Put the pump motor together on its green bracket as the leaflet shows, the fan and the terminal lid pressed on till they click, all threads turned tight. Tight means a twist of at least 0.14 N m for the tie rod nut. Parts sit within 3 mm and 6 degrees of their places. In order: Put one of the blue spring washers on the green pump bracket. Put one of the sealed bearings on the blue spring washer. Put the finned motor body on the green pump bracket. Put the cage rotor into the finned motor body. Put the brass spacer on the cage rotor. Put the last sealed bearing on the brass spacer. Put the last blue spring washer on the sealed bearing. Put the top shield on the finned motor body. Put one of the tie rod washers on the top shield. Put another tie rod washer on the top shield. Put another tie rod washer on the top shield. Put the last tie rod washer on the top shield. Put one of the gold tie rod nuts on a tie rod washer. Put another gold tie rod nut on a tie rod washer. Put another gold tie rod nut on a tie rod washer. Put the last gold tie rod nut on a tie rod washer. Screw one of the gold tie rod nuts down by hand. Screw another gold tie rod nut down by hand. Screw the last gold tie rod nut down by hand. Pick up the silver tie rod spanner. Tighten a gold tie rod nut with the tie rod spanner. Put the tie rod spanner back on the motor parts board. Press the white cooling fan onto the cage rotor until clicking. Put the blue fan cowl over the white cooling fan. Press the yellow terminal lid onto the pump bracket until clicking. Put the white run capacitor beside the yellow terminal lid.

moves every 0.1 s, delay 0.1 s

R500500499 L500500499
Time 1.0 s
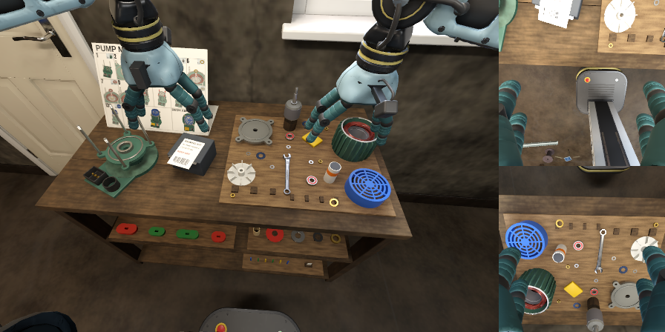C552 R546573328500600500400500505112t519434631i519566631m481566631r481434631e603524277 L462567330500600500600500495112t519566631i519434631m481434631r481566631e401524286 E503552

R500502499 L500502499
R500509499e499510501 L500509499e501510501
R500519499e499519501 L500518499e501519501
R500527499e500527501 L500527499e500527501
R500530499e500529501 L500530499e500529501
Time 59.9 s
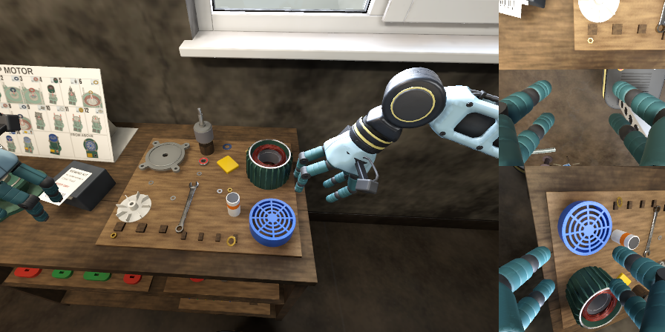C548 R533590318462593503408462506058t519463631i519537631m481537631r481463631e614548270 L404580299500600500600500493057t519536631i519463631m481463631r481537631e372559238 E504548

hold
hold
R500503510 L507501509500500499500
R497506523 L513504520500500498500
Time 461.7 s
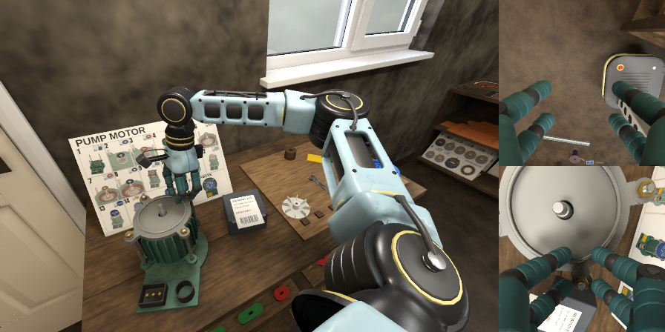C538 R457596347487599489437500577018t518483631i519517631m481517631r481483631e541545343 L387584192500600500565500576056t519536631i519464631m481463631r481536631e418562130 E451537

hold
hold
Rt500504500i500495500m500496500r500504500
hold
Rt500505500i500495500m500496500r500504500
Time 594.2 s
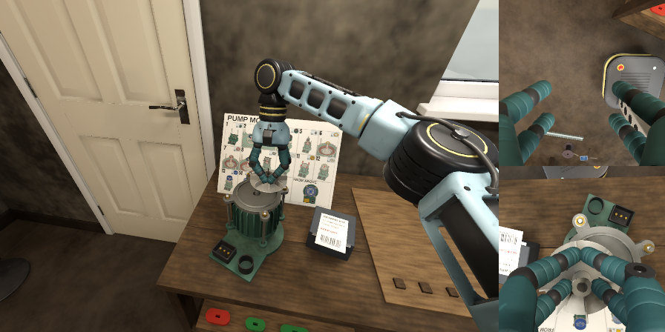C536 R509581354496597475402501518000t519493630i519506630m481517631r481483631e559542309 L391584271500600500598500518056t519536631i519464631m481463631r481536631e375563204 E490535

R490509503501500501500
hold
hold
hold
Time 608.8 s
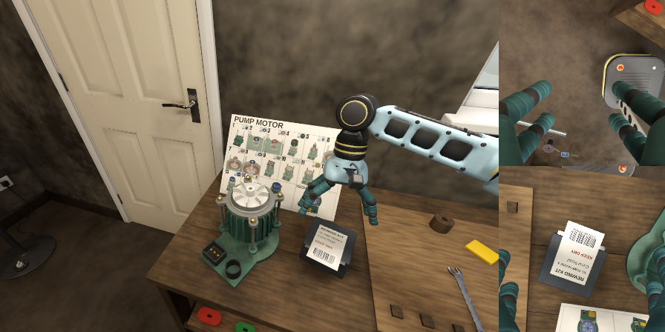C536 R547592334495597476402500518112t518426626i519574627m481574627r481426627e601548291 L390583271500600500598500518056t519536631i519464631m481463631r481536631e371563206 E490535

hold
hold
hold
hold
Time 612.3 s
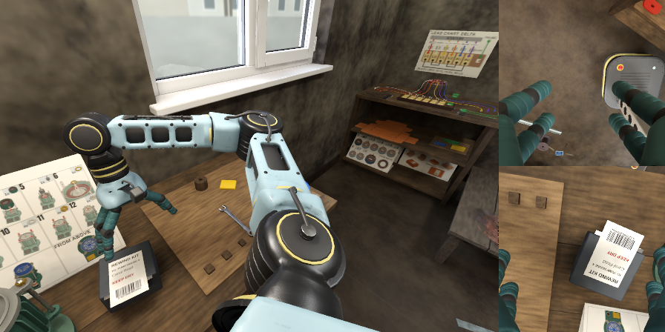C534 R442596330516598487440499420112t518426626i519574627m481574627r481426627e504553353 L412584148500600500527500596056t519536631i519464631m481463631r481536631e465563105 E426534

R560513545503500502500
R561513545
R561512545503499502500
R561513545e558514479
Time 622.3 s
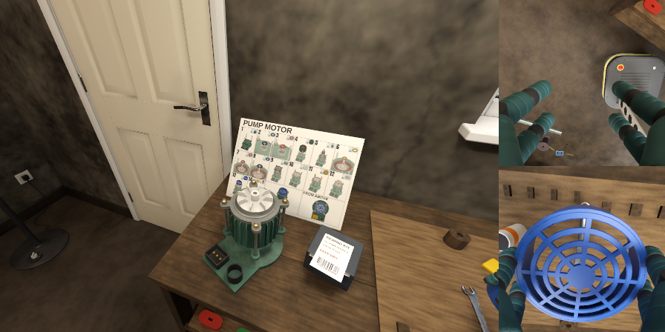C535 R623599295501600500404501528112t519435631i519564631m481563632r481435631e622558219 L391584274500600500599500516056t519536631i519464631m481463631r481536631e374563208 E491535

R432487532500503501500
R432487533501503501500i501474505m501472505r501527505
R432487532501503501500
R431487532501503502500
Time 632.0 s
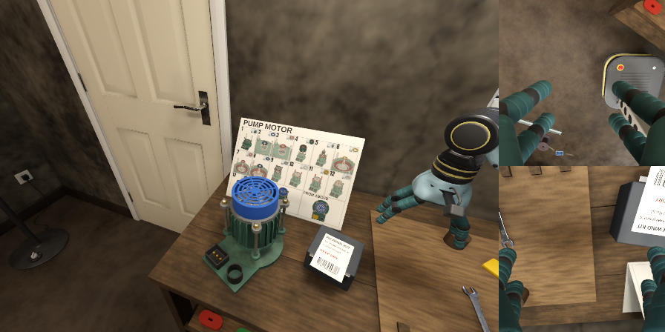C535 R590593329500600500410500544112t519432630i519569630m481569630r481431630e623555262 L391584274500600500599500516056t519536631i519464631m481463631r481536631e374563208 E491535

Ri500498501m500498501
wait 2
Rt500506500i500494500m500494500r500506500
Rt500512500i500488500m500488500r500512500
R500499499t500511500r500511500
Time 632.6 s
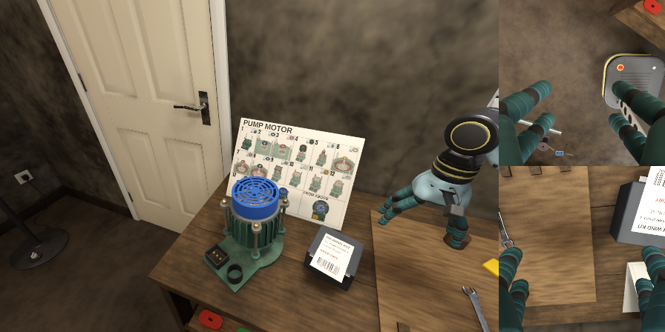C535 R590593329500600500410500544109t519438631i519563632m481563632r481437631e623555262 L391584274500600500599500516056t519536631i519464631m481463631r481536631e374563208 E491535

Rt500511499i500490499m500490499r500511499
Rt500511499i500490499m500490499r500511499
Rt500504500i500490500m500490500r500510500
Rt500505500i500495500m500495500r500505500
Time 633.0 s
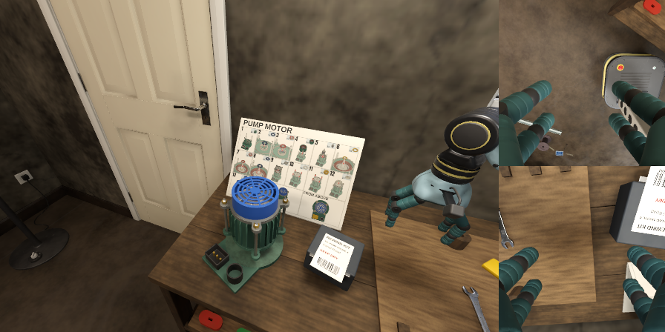C535 R590593329500600500410500544081t519453631i519549631m481550631r481451631e623555262 L391584274500600500599500516056t519536631i519464631m481463631r481536631e374563208 E491535

Rt500502500i500499500m500499500r500501500
Rt500507500i500493500m500493500r500507500
Rt500501500i500498500m500498500r500502500
hold
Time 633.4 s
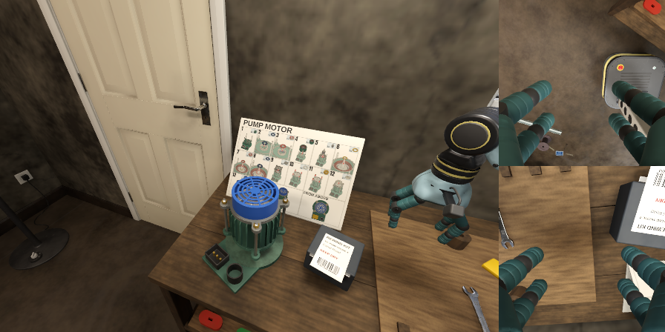C535 R590593329500600500410500544070t519457631i519544631m481544631r481457631e623555262 L391584274500600500599500516056t519536631i519464631m481463631r481536631e374563208 E491535

hold
hold
Rr500499500
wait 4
R499500499
hold
hold
hold
B500500501
B498497511
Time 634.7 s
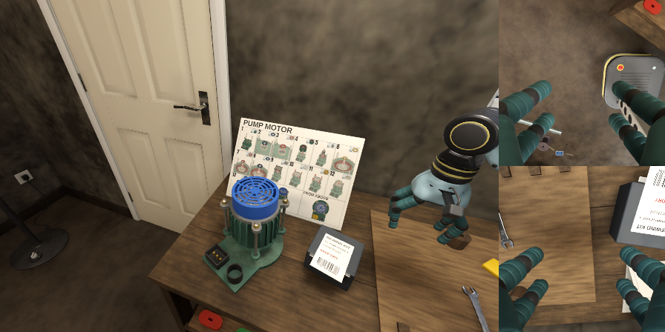C535 R590593329500600500410500544072t519456631i519544631m481544631r481456631e623555262 L391584274500600500599500516056t519536631i519464631m481463631r481536631e374563208 E491535

B495492528
B492487544
B491486550
B491487546
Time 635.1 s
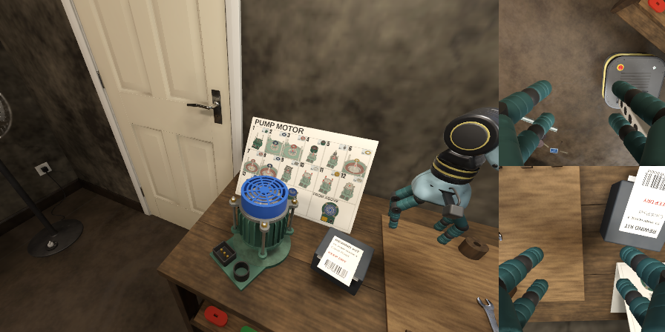C535 R590593328500600500410500544072t519456631i519544631m481544631r481456631e623555262 L392584274500600500599500516056t519536631i519464631m481463631r481536631e375563207 E491535

B494491532
B497496514
hold
hold
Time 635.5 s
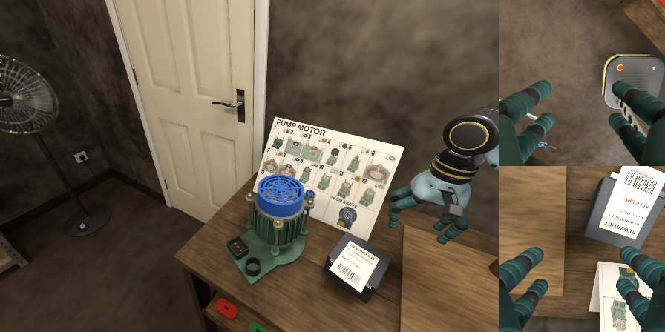C535 R590593329500600500410500544072t519456631i519544631m481544631r481456631e622556263 L391584274500600500599500516056t519536631i519464631m481463631r481536631e373563208 E491535

hold
hold
hold
hold
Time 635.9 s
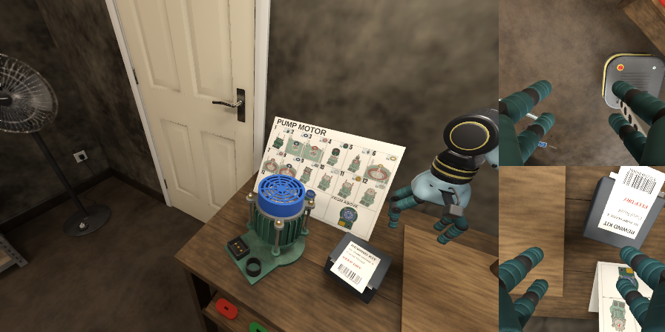C535 R590593329500600500410500544072t519456631i519544631m481544631r481456631e623555262 L391584274500600500599500516056t519536631i519464631m481463631r481536631e374563208 E491535

hold
E497500
E481500
E452500
E418500
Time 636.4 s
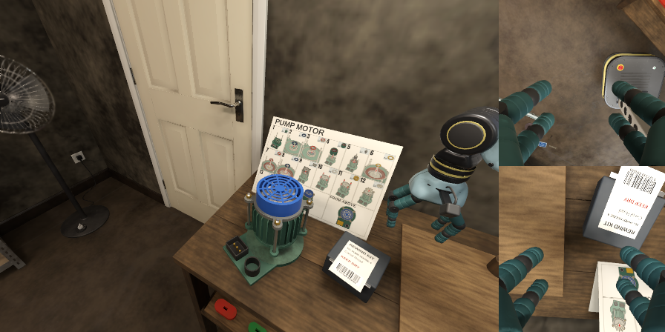C535 R588593330500600500409500542072t519456631i519544631m481544631r481456631e622555264 L391584272500600500598500518056t519536631i519464631m481463631r481536631e374563205 E490535

E388500
E369499
E364499
E374499
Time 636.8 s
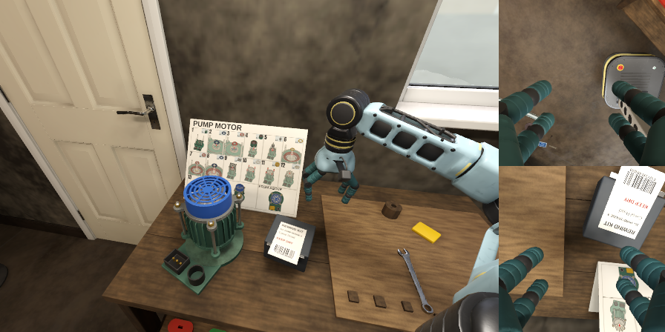C535 R548593354500600500400500509072t519456631i519544631m481544631r481456631e603555303 L382584233500600500587500550056t519536631i519464631m481463631r481536631e389563164 E471535

E397500
E431500
hold
hold
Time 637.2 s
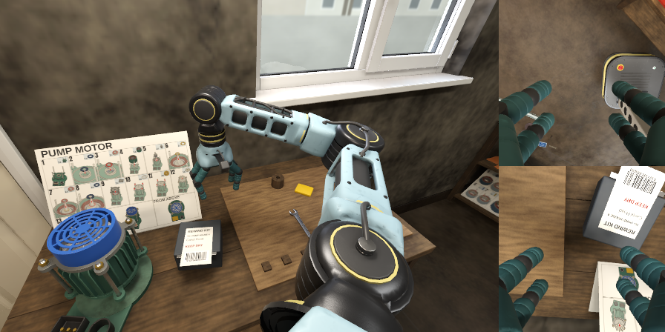C535 R474593360500600500411500455072t519456631i519544631m481544631r481456631e547556346 L397584170500600500548500588056t519536631i519464631m481463631r481536631e439563115 E439534

hold
hold
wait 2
R503500501
R511504508500504500500
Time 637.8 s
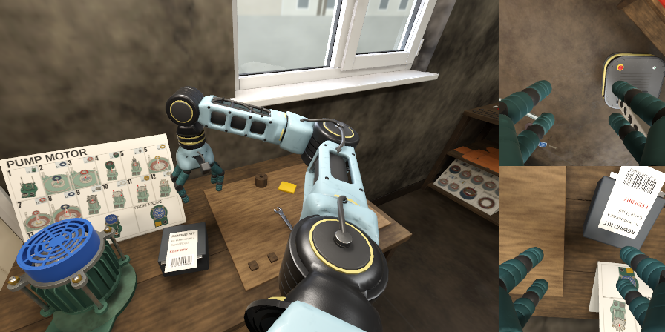C534 R467593359500600500413500451072t519456631i519544631m481544631r481456631e541556348 L400584164500600500543500590056t519536631i519464631m481463631r481536631e445563112 E436534

R522509517500508500500
R535515527500513500500
R544519535500516500500
R550522539500518500500
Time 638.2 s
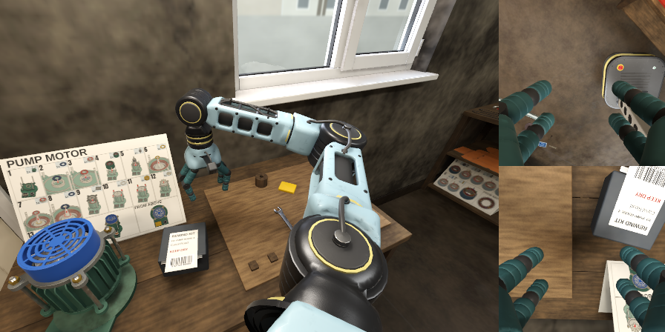C534 R472595363500600500410500457072t519456631i519544631m481544631r481456631e545556347 L400584164500600500543500590056t519536631i519464631m481463631r481536631e445563112 E436534

R552523541501519500500
R553523542501519500500
R554523542501519500500
R554523542501520500500e519501489
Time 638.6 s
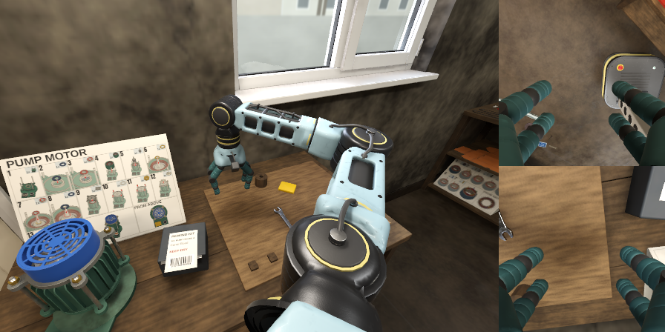C534 R488603376500600499403499476072t519456631i519544631m481544631r481456631e556556342 L400584164500600500543500590056t519536631i519464631m481463631r481536631e445563112 E436534

R554523542501520499500e515503491
R554523542501520499500
R554523542501519499500
R554523542501519500500
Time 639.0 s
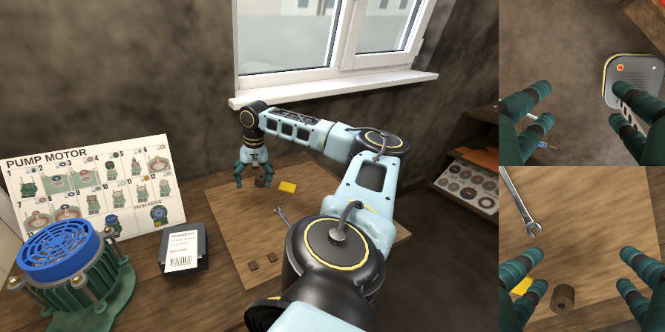C534 R504610390500600499400500497072t519456631i519544631m481544631r481456631e561557339 L400584164500600500543500590056t519536631i519464631m481463631r481536631e445563112 E436534

R553523542501519500500
R553523542501520500500
R552523541501520499500
R549522539501518499500
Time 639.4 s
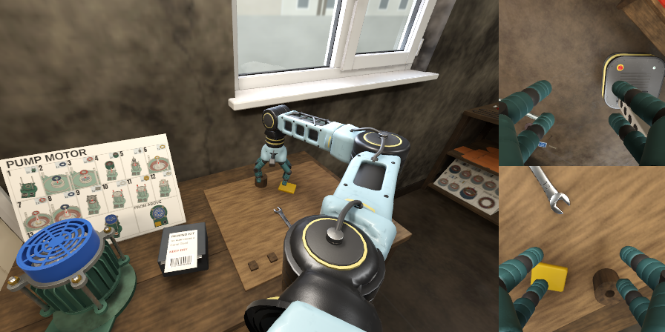C534 R521618403499600499402499518072t519456631i519544631m481544631r481456631e561557339 L400584164500600500543500590056t519536631i519464631m481463631r481536631e445563112 E436534

R544519535501516499500
R531513524502511499500
R517506513
hold
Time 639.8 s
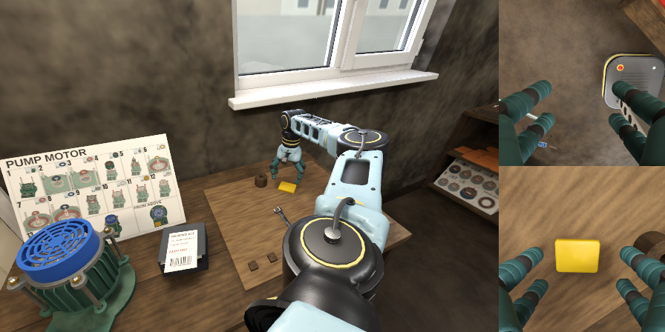C535 R535625415500600499407500536072t519456631i519544631m481544631r481456631e555558342 L400584164500600500543500590056t519536631i519464631m481463631r481536631e445563112 E436534

R501499501501501500500
R500499500
hold
hold
R500510499
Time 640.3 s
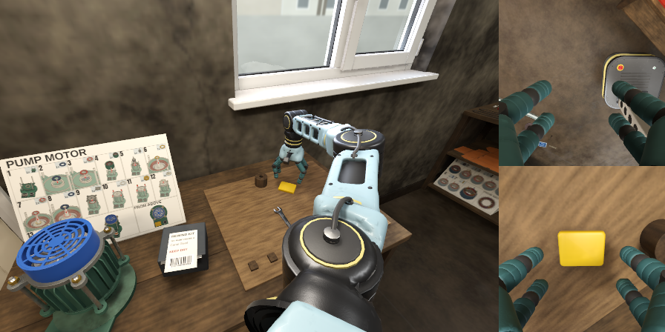C535 R537625416500600500408500538072t519456631i519544631m481544631r481456631e554558343 L400584164500600500543500590056t519536631i519464631m481463631r481536631e445563112 E436534

R500521498
R500530498
R501533498
R501527499
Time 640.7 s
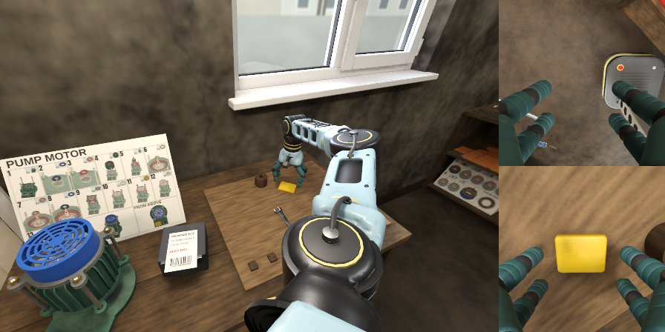C534 R537629416500600500408500538072t519456631i519544631m481544631r481456631e553559343 L400584164500600500543500590056t519536631i519464631m481463631r481536631e445563112 E436534

R501520499
hold
hold
R500501499
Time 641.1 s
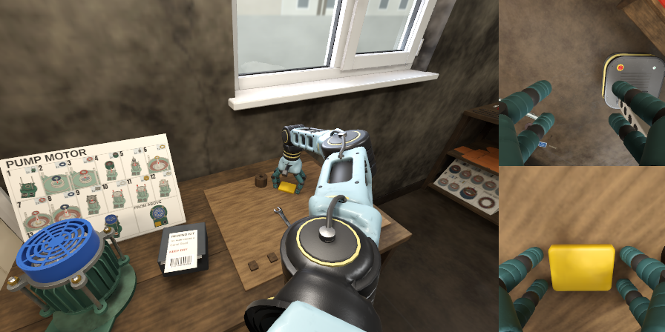C535 R537638416500600500408500538072t519456631i519544631m481544631r481456631e550560344 L400584164500600500543500590056t519536631i519464631m481463631r481536631e445563112 E436534

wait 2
Rt500505500i500495500m500495500r500505500
hold
Rt500506500
Rt500505500i500495500m500495500r500505500
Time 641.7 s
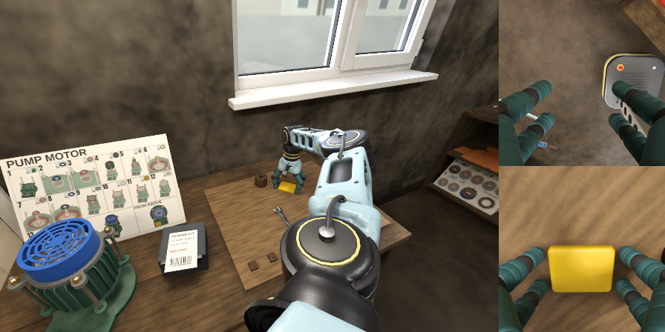C534 R537638416500600500408500538067t519459631i519542631m481542631r481458631e550560345 L400584164500600500543500590056t519536631i519464631m481463631r481536631e445563113 E436534

Rt500505500i500495500m500495500r500505500
Rt500505500i500495500m500495500r500505500
Rt500500501i500499500m500495500r500505500
Rm500499500r500505500
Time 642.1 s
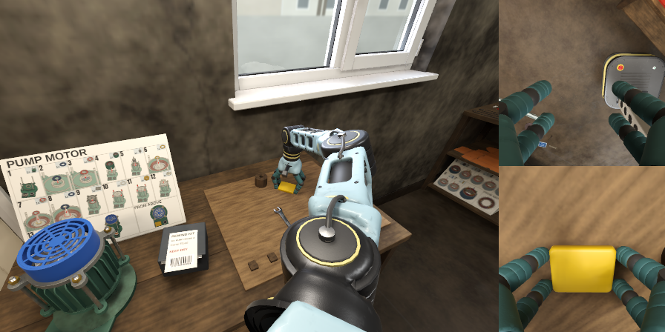C534 R537638416500600500408500538061t519463631i519539631m481539631r481462631e550560345 L400584164500600500543500590056t519536631i519464631m481463631r481536631e445563113 E436534

Rt500505500i500492500m500493500r500507500
Rt500514498i500478497m500479497r500520497
Rt500523495i500467492m500467492r500531492
Rt500523494i500465490m500465490r500534490
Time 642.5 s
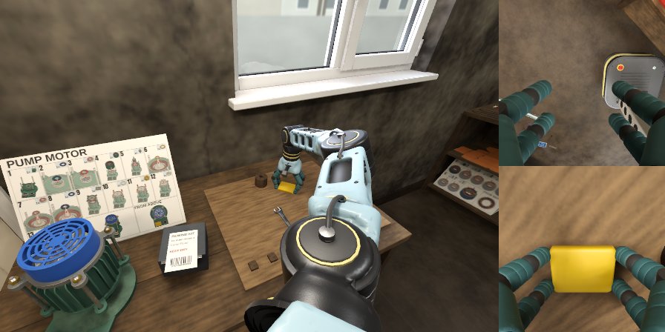C534 R537638416500600500408500538058t518464631i519538631m481538631r481464631e550560345 L400584164500600500543500590056t519536631i519464631m481463631r481536631e445563113 E436534

hold
Ri500465490m500465490
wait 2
E507502
E529507
E560514
E594522
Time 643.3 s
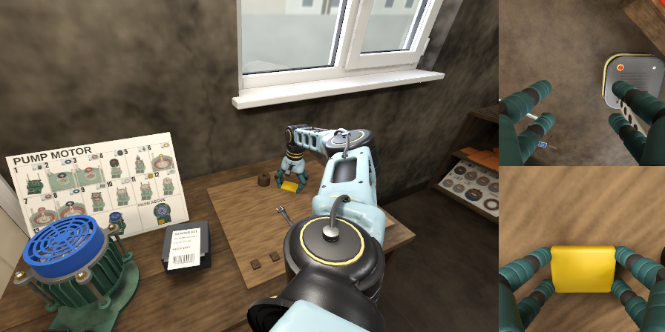C535 R539638416500600500408500540057t518465630i519538631m481537631r481465631e552560344 L399584166500600500544500590056t519536631i519464631m481463631r481536631e443563114 E437535

E621529
E637533
E640533
E630531
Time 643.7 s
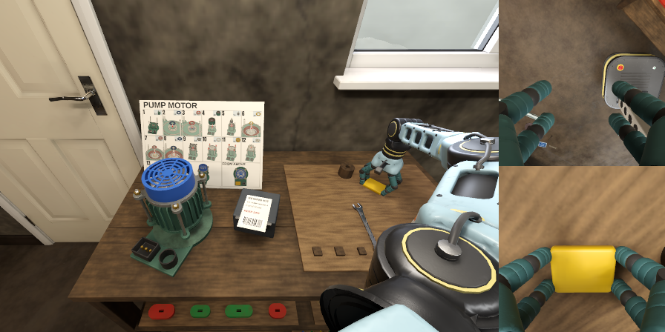C540 R610636386500600500431500572057t518465630i519538631m481537631r481465631e594557315 L383582211500600500576500565056t519536631i519464631m481463631r481536631e403561146 E460540

E607525
E573517
hold
hold
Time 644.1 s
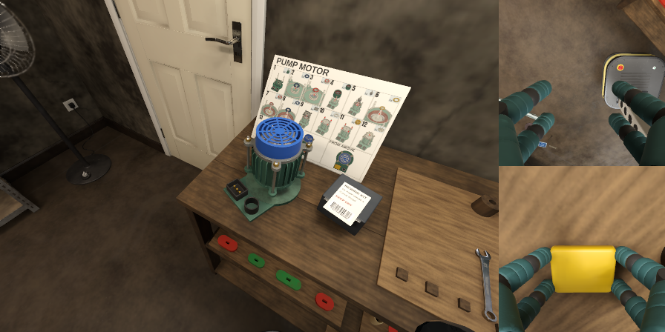C548 R678633302500600500482500598057t518465630i519538631m481537631r481465631e626555251 L393579279500600500599500513056t519536631i519464631m481463631r481536631e374558213 E493548

hold
hold
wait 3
R499497499
R497492500
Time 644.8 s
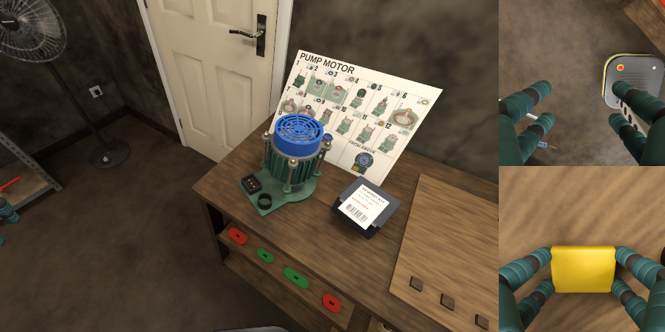C549 R682633292500600500487500599057t518465630i519538631m481537631r481465631e627554244 L396579285500600500600500508056t519536631i519464631m481463631r481536631e373558221 E496549

R489484503500499500500
R478478506
R463473510500498500500e501495471
R452470514500497500500e500496470
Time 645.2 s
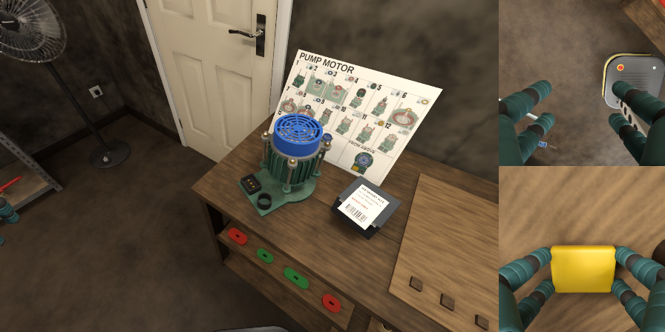C549 R679629292500600500487500599057t518465630i519538631m481537631r481465631e627553240 L395578285500600500600500508056t519536631i519464631m481463631r481536631e372558221 E496549

R442469517500496500500e498497472
R437470519500495500500e498498478
R433473520500495500500
R432474520500495501500
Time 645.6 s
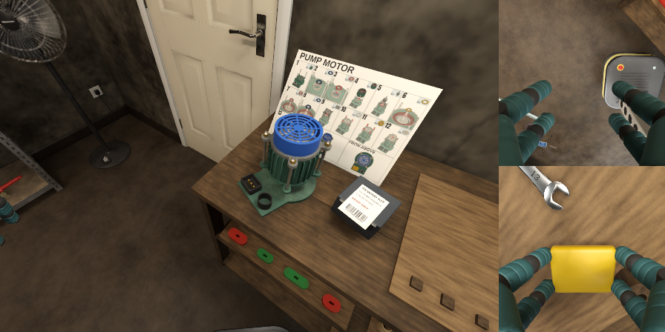C549 R663620298501600500483500599057t518465630i519538631m481537631r481465631e626552231 L395578285500600500600500508056t519536631i519464631m481463631r481536631e372558221 E496549

R431475520500495501500
R431475520500495501500
R431475520500496501500
R431475520500496502500
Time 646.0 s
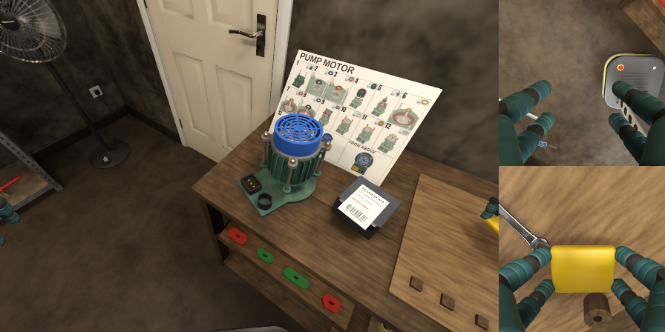C549 R644613303502600500478500598057t518465630i519538631m481537631r481465631e626551229 L396578285500600500600500508056t519536631i519464631m481463631r481536631e373558221 E496549

R430476521500495502500
R430476520500495502500
R430476520499495501500
R431475520499495501500
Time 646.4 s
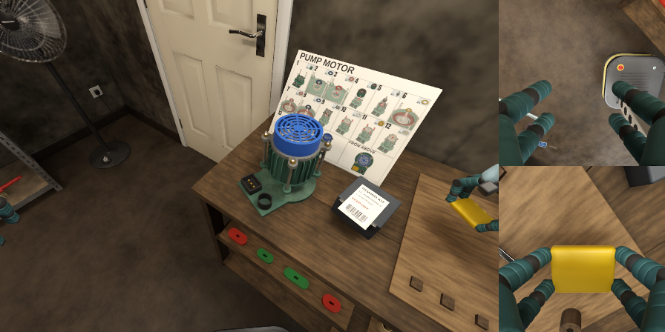C549 R620604311501600501473500596057t518465630i519538631m481537631r481465631e627551235 L396578285500600500600500508056t519536631i519464631m481463631r481536631e373558221 E496549

R431475520500495501500
R431475520500495501500
R431475520500495501500
R431476520500495501500
